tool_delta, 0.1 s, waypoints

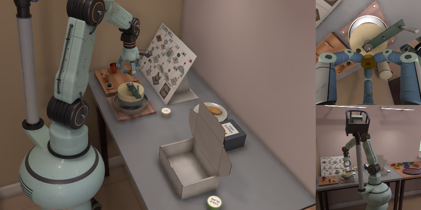R -100 882 1414, 2 100 0, -67 1 -75, 23, tips 0 -20 131, 17 10 131, -17 9 132. Base. Camera 1082, 2 60 80, 100 -3 0

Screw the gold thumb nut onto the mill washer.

R498501519500500501485t500506497i490495494m508496495 B500500500
